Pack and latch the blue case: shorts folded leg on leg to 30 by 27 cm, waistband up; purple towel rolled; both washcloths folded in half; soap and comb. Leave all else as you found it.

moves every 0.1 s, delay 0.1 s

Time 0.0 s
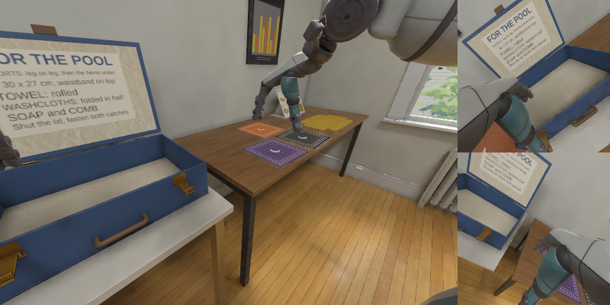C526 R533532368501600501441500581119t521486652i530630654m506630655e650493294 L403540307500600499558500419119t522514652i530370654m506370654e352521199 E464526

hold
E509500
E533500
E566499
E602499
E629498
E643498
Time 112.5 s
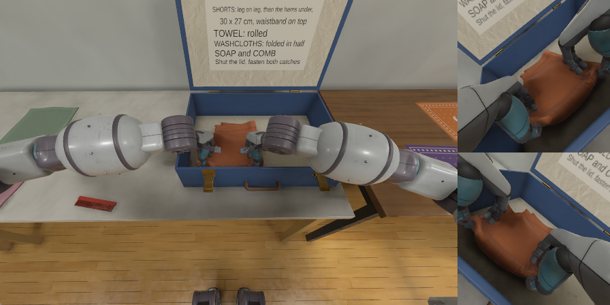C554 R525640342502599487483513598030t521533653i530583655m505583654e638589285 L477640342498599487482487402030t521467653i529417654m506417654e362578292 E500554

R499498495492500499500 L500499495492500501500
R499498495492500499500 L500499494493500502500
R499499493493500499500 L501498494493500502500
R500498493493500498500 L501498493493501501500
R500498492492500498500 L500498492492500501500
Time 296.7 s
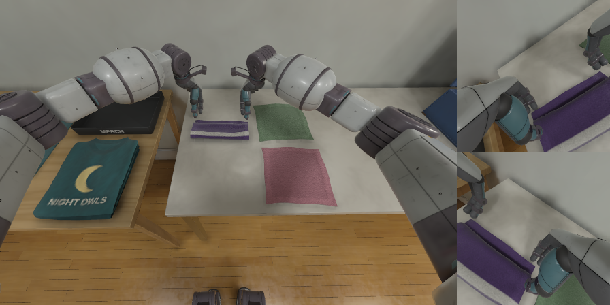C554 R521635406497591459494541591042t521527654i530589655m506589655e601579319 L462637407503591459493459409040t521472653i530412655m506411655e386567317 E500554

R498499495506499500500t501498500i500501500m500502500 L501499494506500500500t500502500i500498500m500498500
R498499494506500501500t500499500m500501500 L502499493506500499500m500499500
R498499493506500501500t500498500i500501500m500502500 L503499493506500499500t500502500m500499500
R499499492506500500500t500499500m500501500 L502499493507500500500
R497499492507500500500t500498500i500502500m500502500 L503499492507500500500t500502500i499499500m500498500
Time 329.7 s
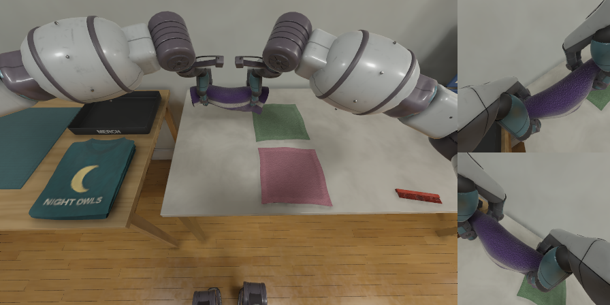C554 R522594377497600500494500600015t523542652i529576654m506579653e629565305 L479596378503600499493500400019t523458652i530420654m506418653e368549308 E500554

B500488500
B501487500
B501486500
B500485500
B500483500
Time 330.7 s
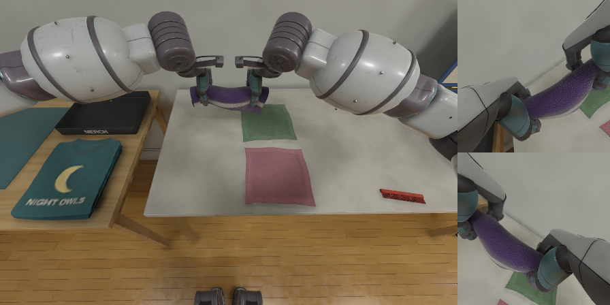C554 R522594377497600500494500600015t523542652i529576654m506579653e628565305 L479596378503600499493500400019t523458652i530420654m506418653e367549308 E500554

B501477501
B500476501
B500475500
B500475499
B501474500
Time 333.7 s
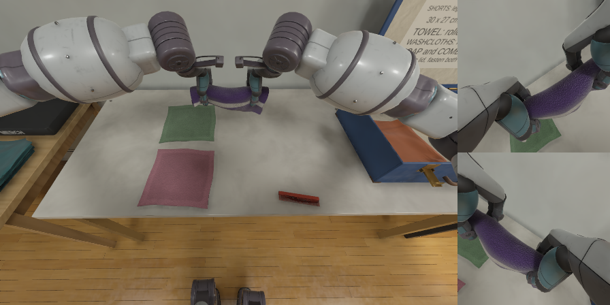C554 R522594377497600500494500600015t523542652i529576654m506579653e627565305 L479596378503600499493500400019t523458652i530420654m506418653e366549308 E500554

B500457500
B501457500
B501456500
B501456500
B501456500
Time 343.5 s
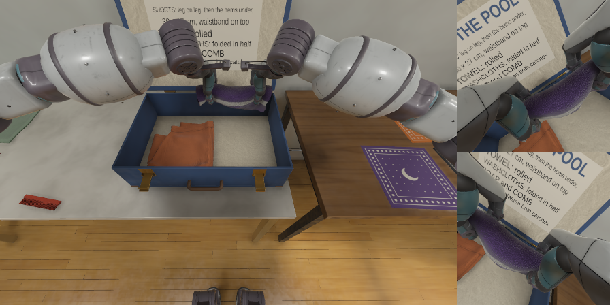C554 R527597383498600505494494600015t523542652i529577654m506579653e631566303 L484598384504600505493505400019t523458652i530420654m506418653e372552310 E500554

R511510515505500500500 L511510515506501499500
R510512514505500500500 L509510515506500499500
R509512513505500499500 L508511514506500498500t500492498m500503500e506507503
R507512513506500499500 L507511513505500498500
R506513513505500499500 L505513513505500499500i499508498
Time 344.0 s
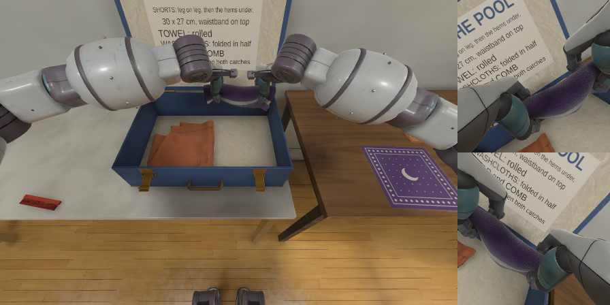C554 R532602391500599513494487599015t523543652i529577655m506579653e633569300 L489603392506599514492514401018t523457652i530420654m506419654e376556313 E500554

R504515512504500499500e501505497 L504515512505500499500i499509498
R504515513504500500500e500504498 L504515513504500500500t500492498
R503516512504500500500 L503516513503500500500
R504518512503500500500 L503517513503500500500m500503499
R503519511503500500500 L502519512504500500500
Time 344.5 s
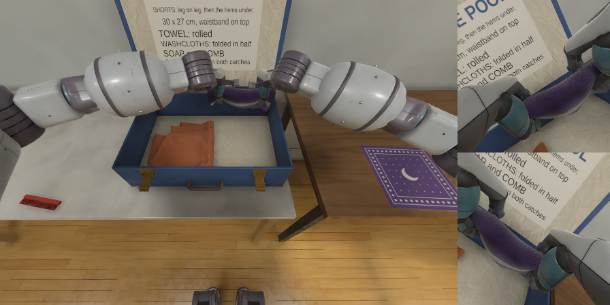C554 R535609398500598520494480598015t523543652i529577655m506579653e634572299 L491611398507598519492520402017t522457652i530420654m506419654e379561314 E500554

R503520511503500500500 L502519511504500499500
R502521510504500500500 L502521510503500499500e504511500
R502521509504500500500 L501521509503500500500e505510500
R501521507503500500500 L501520508504500500500e504511499
R501520506503500500500 L501520506e503513498
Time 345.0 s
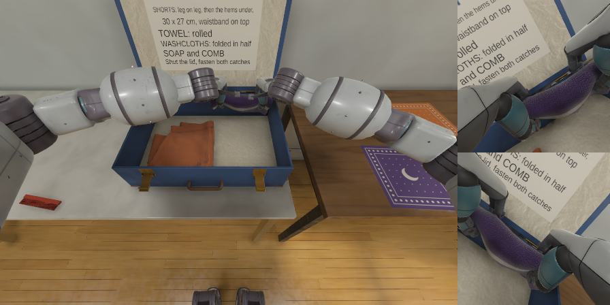C554 R536620403501597525494475597015t523543652i529577655m506579653e632578298 L492621404507597524492525403017t522457652i530420654m506419654e382567315 E500554

R500522504 L500522504502500500500e503513498
R500521504 L500521503m500503499e503512498
R500521503 L499521503e503511498
R500523500 L500523501e503511498
R500521497 L500521498500500499500e502510498
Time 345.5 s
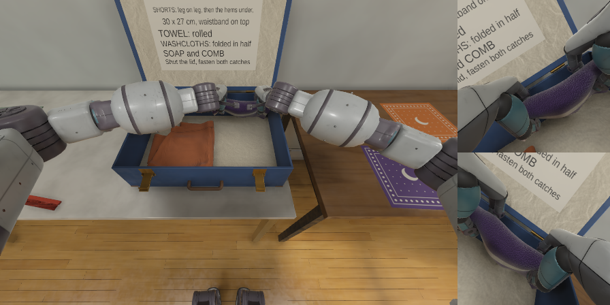C554 R536630405501596526494474596015t523543652i529577655m506579653e631582297 L492632406507596527492527404017t522457652i530420654m506420654e384572314 E500554

R500518495499500500500 L500521495498500500500t500492498i500509498e501508498
R501519490496500500500 L500518491496500500500e500506497
R500516488495500500500 L500515488495500500500m500503499e500504497
R500514487494500500500 L499514487494500500500t501491498i500510498e499502498
R500513488493500500500 L499514488493500500500e500501500
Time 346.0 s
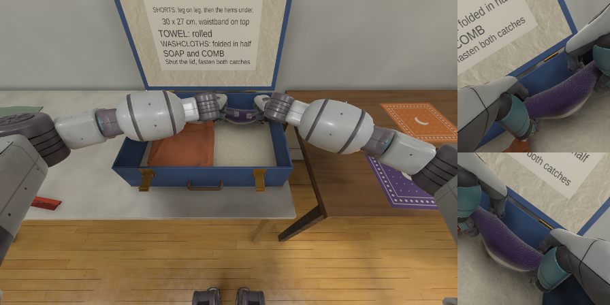C554 R536640401500598522494478597015t523543652i529577655m506579653e630586295 L492641402507597522492522403017t522458652i530421654m506420654e384576313 E500554

R500511491493500500500 L500511492493500500500t501490497m500503499
R500508495494500500500 L500508495494500500500t500489497m500504499
R500506497495500500500 L500506497495501500500i499509497
R501503499496500500500 L500504498496501500500
R500501499 Lt501488497
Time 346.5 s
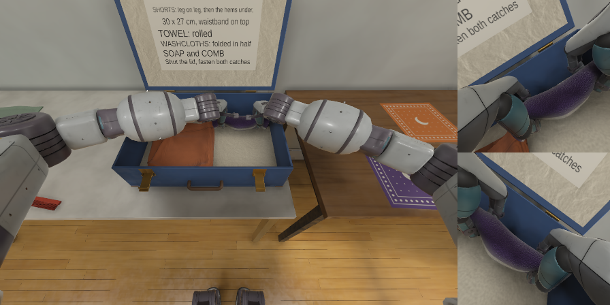C554 R536644397500599512494488599015t523542652i529577654m506579653e630586295 L492646398507599511492512401017t522459652i530422654m506421654e384577313 E500554

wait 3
Rt499508498i500493498m500498500 Lt500490497i500508498
Rt499502499i500498499m500499500 Lt500496499i500504499m500501500
Rt498493501i500505500m500504501 Lt499506500i500497500m500496500
Ri500504500m500501501 L500500500499500500500t499505501i500499500m500499501
Rt499492501i500506500m499504501 Lt500507500i500496500m500496500
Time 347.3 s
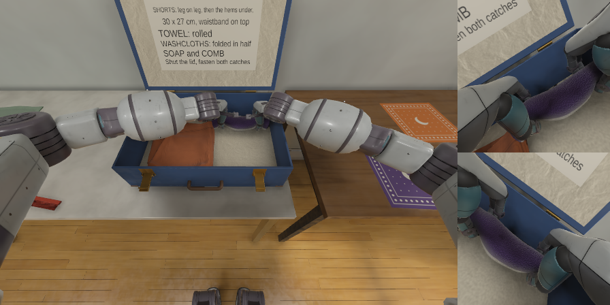C554 R536645397500599510494490599022t522538653i530580654m506581654e629586296 L492646398507599510492511401023t521463653i530419655m506419654e385576313 E500554

Rt499495500m499501500 Li500498500m500499500
R500500500499500500500t499493500i501506500m500504500 Lt500506500i500495500m500495500
Rt500497500i500501500m500501500 Lt500503500i500498500m500499500
R500499501t500497500i500503500m500504500 Lt500505500i500495500m500496500
Rt501500500i500501500 Lt500501500i500499500m500499500
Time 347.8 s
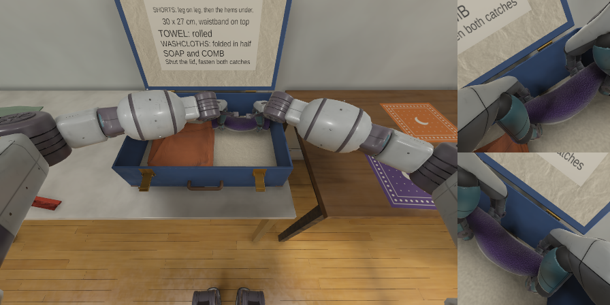C554 R536645397500600509494491599036t521529653i530586654m506585655e629586296 L492646398507599509492510401036t521471653i530415655m506415655e385576313 E500554

Rt500497500i500504500m500506500 L500499500t500503500i500496500m500496500
Rt500499500i500501500m500502500 Lt500499500i500499500m500498500
Rt500496500i500504500m500504500 Lt500503500i500496500m500495500
Rt500499500i500501500m500501500 Lt500501500i500499500m500499500
Rt500495500i500504500m500504500 Lt500504500i500497500m500496500
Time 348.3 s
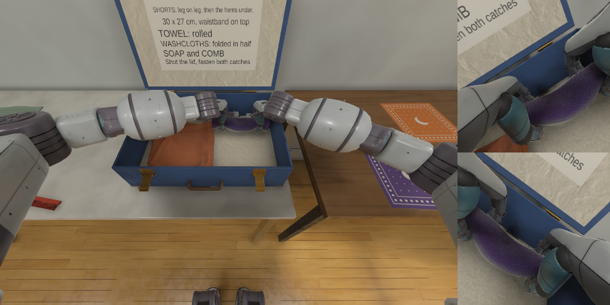C554 R536644398500600509494491599044t521526653i530590654m505590655e629585296 L492646398507599509492510401043t521474653i530410655m506410655e385576313 E500554

Rt500499500i500501500m500501500 L499500500499500500500t500501500i500500499m500499500
Rt500496500i500504500m500504500 Lt500504500i500496500m500496500
Rt500499500i500501500m500501500 Lt500501500i500499500m500499500
R500499500499500500500t500496500i500504500m500504500 Lt500504500i500496500m500497500
Rt500499500i500501500m500501500 Lt500501500i500499500m500499500
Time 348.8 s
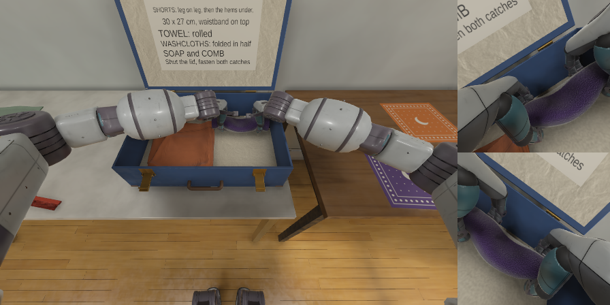C554 R536645397500600509494491599051t521523653i530594655m505594655e629585296 L492646398507599509492509401050t521477653i530407655m506407655e385576313 E500554

Rt500496500i500504500m500504500 L501499500t500504500i500496500m500496500
Rt500499500i500501500m500501500 Lt500501500i500499500m500499500
Rt500496500i500504500m500504500 Lt500504500i500496500m500496500
Rt500493500i500506500m500506500 Lt500506500i500494500m500494500
Rt500490500i500510500m500509500 Lt500509500i500491500m500491500
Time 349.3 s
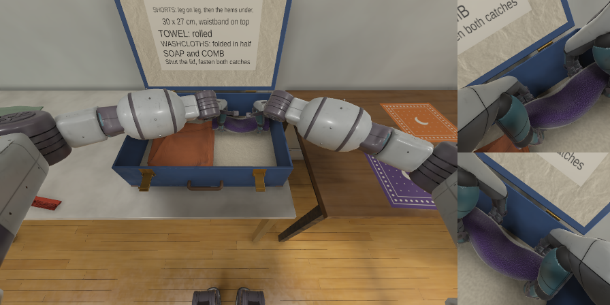C554 R536644397500600509494491599059t521519653i530598655m505598655e629585296 L492646398507599509492509401058t521481653i530403655m506403655e385576313 E500554

Rt501489500i500511500m500511500 Lt500511500i500489500m500490500
Rt501489500i500511500m500511500 Lt500512500i500489500m500489500
Rt500491500i500508500m500508500 Lt500510500i500491500m500491500
hold
hold
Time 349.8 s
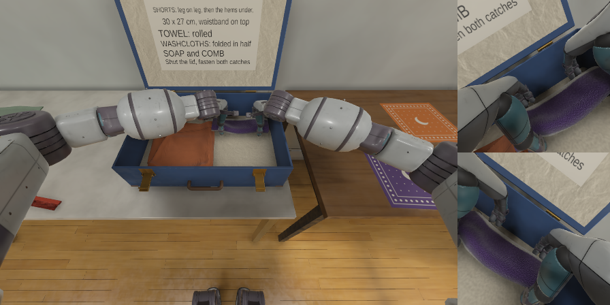C554 R536644397500600509494491599090t521503653i530613655m505613655e629585296 L492646398507599509492509401089t521497654i530387655m506387655e385576313 E500554

hold
hold
R500495499 L499495500m500499500
R500490499t500499500i500501500m501502500e503493501 L499490499t500501500i500499500m500498500
R500483498e504490502 L500483498
R500479497t501501500i499500500m501500500e504490502 L501480497t500499500i500500499m500501500
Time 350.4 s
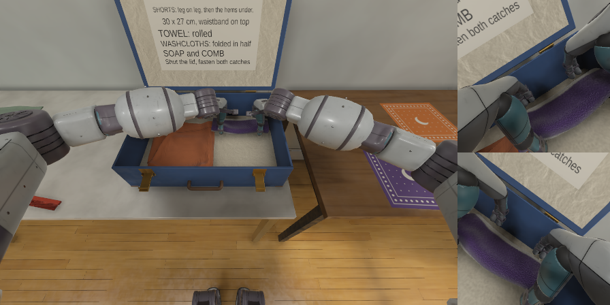C554 R536642397500600509494491599093t521501653i530614655m506615655e630584296 L492643398507599509492509401093t521499653i530386655m506385655e384575313 E500554

R500475496i500499500m500499500e504490502 L501475496499500500500t501496500i500502500
R499472496499500500500e504488503 L499472496t501500500i500501500m500501500
R499471496t500502500i500499500e503487504 L498470495499500500500t501500500i500502500
R497471495498500500500t500506500i500496500m500498499e502488504 L497472493t500497500i500505500m500502499
R497472494t500503500i500497500m500497500e502488503 L497472493498500500500t500499500i500501500m500501500
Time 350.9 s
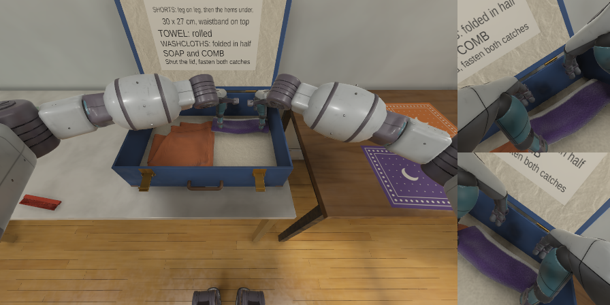C554 R535628395500600508494492599091t522503653i530614655m506614655e632579298 L492630396507599508492508401091t522498653i530388654m506386655e382569314 E500554

R497474492498500501500t500502500m500499500e502489503 L497475492498500501500t500496500i500503500m500504500
R497476490498500501500t500506500i500496500m500497500e503490502 L496476490498500501500t500499500i500501500m500501500
R496478488498500501500t500503500i500497500m500497500e503491502 L495477488498500501500t500497500i500504500m500501500
R495477486498500501500t500504500i500495500m500495500 L492477486497500501500t499500500i500502500m500501500
R495478484497500501500t500503500i500495500m500495500 L490479484497500501500t500496500i500505500m500505500e490485496
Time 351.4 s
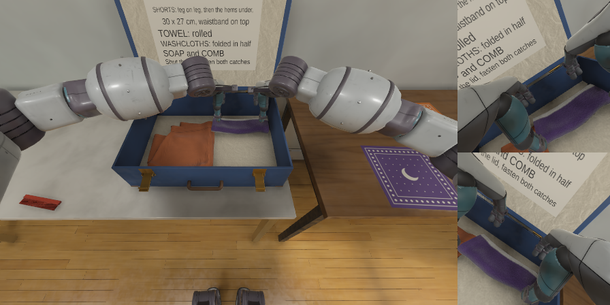C554 R533616390499600505494495600079t522509653i530608655m506610654e633573299 L489617390506600505492506401083t522494653i530392655m506389654e378562313 E500554

R494480482497500501500t500504500i500495500m500495500 L489480482497500501500t500496500i500505500e489484495
R493480481498500501500t500504500i500495500m500495500 L489481481498500502500t500494500i500505500m500505500
R493483480498500501500t500504500m500495500 L489484480498500502500i500504500m500505500
R494486481498500501500t500501500i500499500m500499500 L489486481498500501500t500496500i500504500m500505500
R495490485498500501500t500506500i500496500m500498500 L490489485498500500500t500496500m500505500
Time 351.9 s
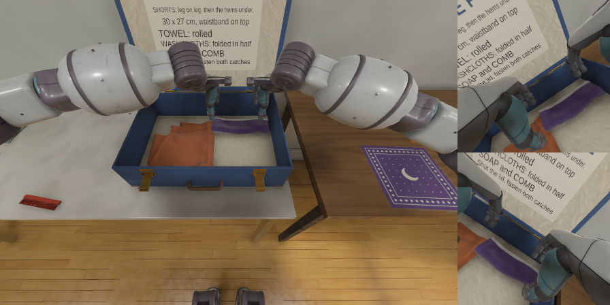C554 R530606380497600502494498600067t522514653i530601655m506602654e635570299 L484608381504600502492502400071t521489653i530399655m506396654e373556311 E500554

R496493489t500501500i500498500m500497500 L493492489498500501500t500496500m500504500
R498496494t500503500i500498500m500498500 L497497494t499500500m500501500
R500499498499500500500t500507499i500494499m500496499 Lt500496500i500503500m500501500
Rt499500500i500501500m500499500 L500501500t500499500i500500501
Ri500502500 Lt500498500i500501500m500501500
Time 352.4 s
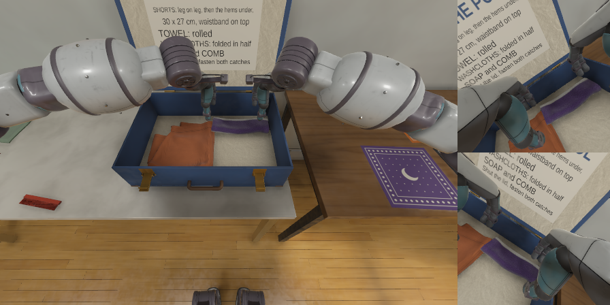C554 R529604376496600500494500600057t522520653i530596654m506599654e635569299 L481606377503600500492500400063t521484653i530402655m506400654e369554308 E500554

Rt500496500 Li500499500
Ri500501500 E506497
Li500499500 E525489
E555476
E588462
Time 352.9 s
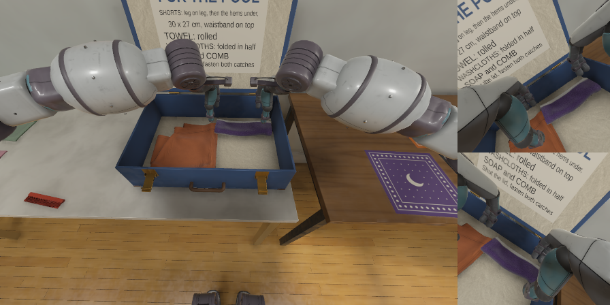C553 R535604374496600500499500600062t521517653i530599654m506599654e638569292 L488606377503600499487500401062t521484653i530401655m506401655e373555314 E503553

E619449
E643438
E659432
E664429
E658432
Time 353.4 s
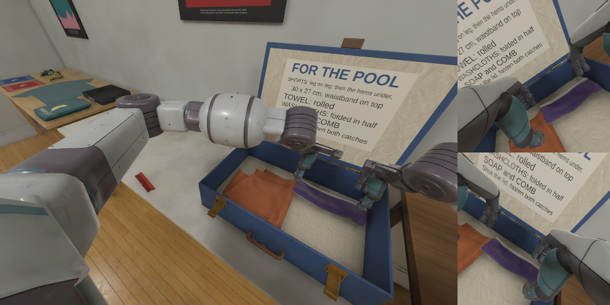C537 R614610321497600502559500580062t521517653i530599654m506599654e646575194 L578612352502600498430500428062t521484653i530401655m506401655e448560370 E540537

E642439
E617450
E584464
E549479
hold
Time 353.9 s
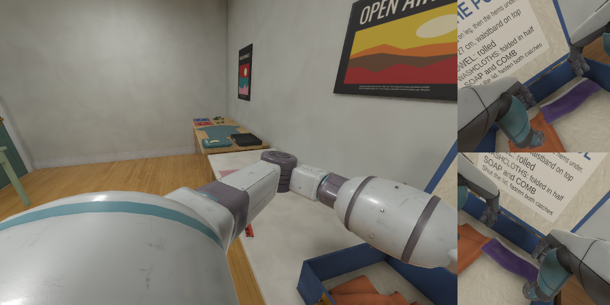C521 R646616232499600504596500528062t521517653i530599654m506599654e595581111 L636618278500600497401500485062t521484653i530401655m506401655e544566371 E577521

hold
hold
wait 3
E497501
E482508
E455519
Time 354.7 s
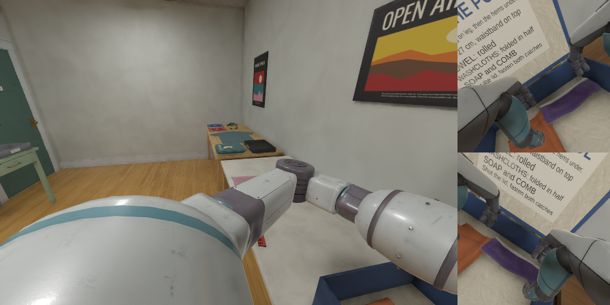C520 R646616225499600504597500524062t521517653i530599654m506599654e590581107 L638618272500600497401500490062t521484653i530401655m506401655e550567369 E579520

E422534
E389548
E363559
E345567
E337570
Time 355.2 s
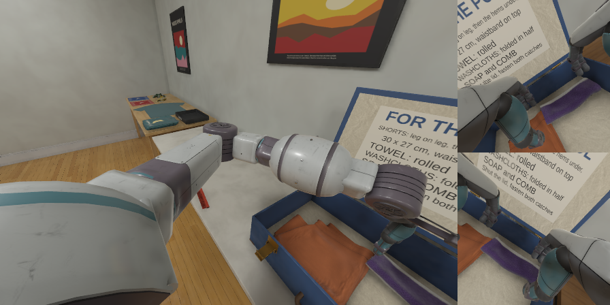C532 R632612292498600503576500565062t521517653i530599654m506599654e635577161 L603614330502600497416500446062t521484653i530401655m506401655e481562378 E553532

E339569
E352564
E375554
E405541
E441525
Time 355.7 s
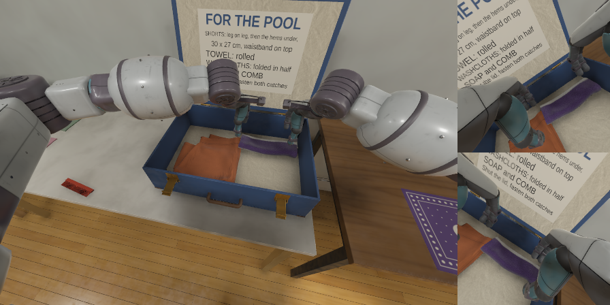C551 R550605369496600500509500600062t521517653i530599654m506599654e643570277 L503607377503600499477500403062t521484653i530401655m506401655e382555326 E509551

hold
hold
hold
hold
hold
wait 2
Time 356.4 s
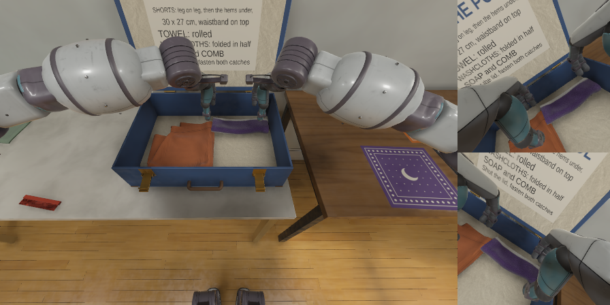C554 R529604376496600500494500600062t521517653i530599654m506599654e635569299 L481606377503600500492500400062t521484653i530401655m506401655e369554308 E500554

hold
B500502500
B500503500
B500505500
B500506500
B500507500
B500508500
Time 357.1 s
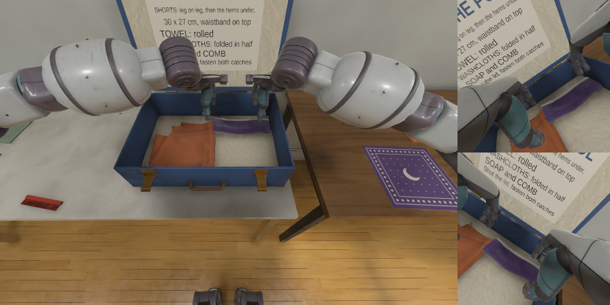C554 R529604376496600500494500600062t521517653i530599654m506599654e635569299 L481606377503600500492500400062t521484653i530401655m506401655e370554308 E500554

B500510500
B500512500
B500513500
B500514500
B500515500
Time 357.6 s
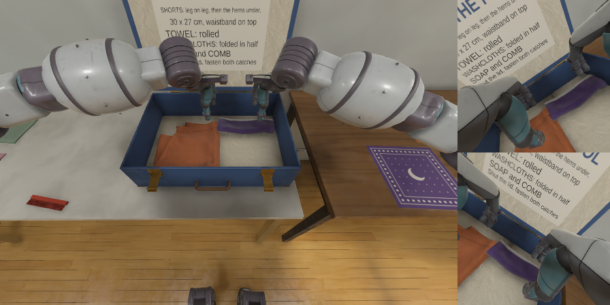C554 R529604376496600500494500600062t521517653i530599654m506599654e636569299 L481606377503600500492500400062t521484653i530401655m506401655e370554308 E500554

B500516500
B500517500
B499519500
B499521500
B500522500
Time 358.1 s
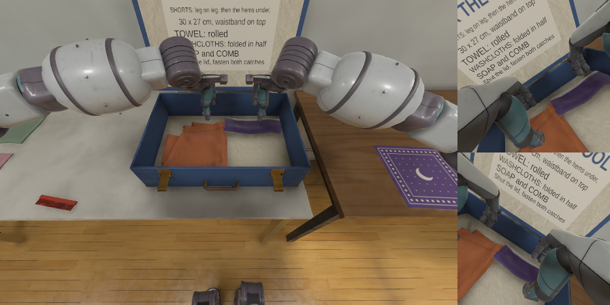C554 R529604376496600500494500600062t521517653i530599654m506599654e636569299 L481606377503600500492500400062t521484653i530401655m506401655e370554308 E500554

B500523500
B500524500
B500525500
B500526500
B500527500
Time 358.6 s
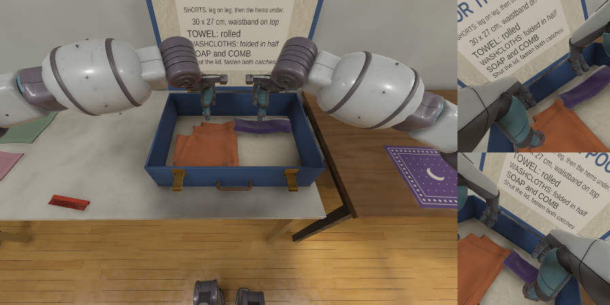C554 R529604376496600500494500600062t521517653i530599654m506599654e636569299 L481606377503600500492500400062t521484653i530401655m506401655e371554308 E500554

B500528500
B500529500
B499530500
B499531499
B500533499
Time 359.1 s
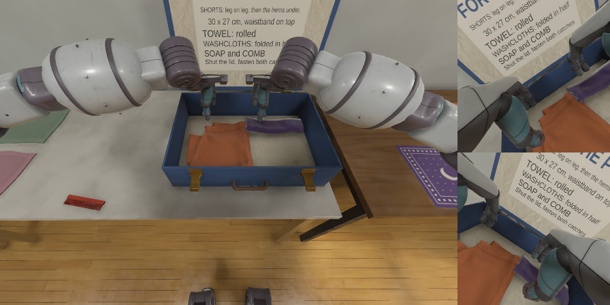C554 R529604376496600500494500600062t521517653i530599654m506599654e636569299 L481606377503600500492500400062t521484653i530401655m506401655e371554308 E500554

B500534500
B500534500
B500535500
B500536500
B499537500
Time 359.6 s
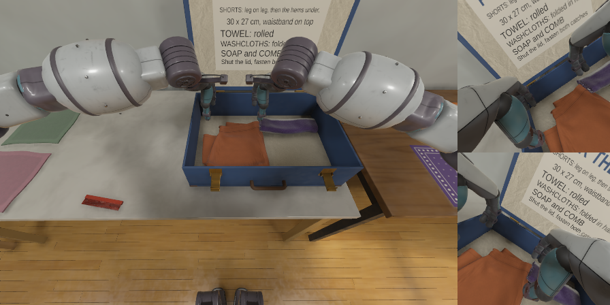C554 R529604376496600500494500600062t521517653i530599654m506599654e637569299 L481606377503600500492500400062t521484653i530401655m506401655e371554308 E500554

B499537500
B500538500
B500539500
B500540500
B500541500
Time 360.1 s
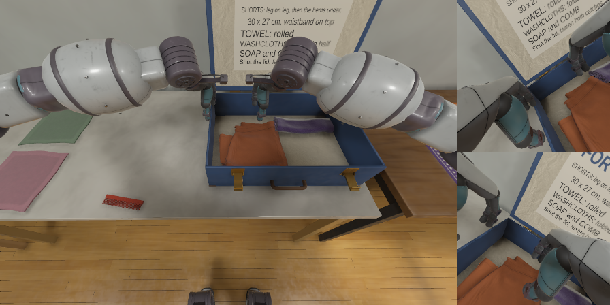C554 R529604376496600500494500600062t521517653i530599654m506599654e637569299 L481606377503600500492500400062t521484653i530401655m506401655e371554308 E500554

B500541500
B499541500
B499542500
B500542500
B500543500
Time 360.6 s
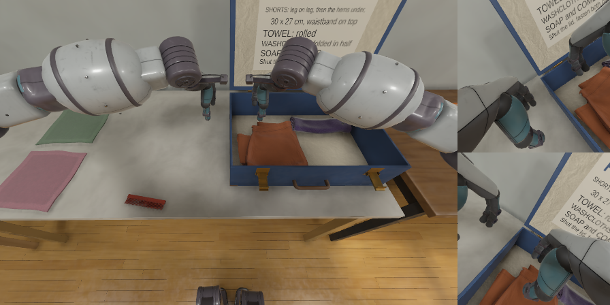C554 R529604376496600500494500600062t521517653i530599654m506599654e637569299 L481606377503600500492500400062t521484653i530401655m506401655e371554308 E500554

B500543500
B499544500
B500544499
B500544499
B500544500
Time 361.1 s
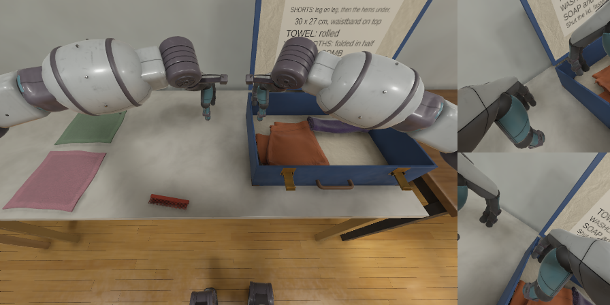C554 R529604376496600500494500600062t521517653i530599654m506599654e637569299 L481606377503600500492500400062t521484653i530401655m506401655e372554308 E500554

B499545500
B499545500
B499545500
B500545500
B500545500
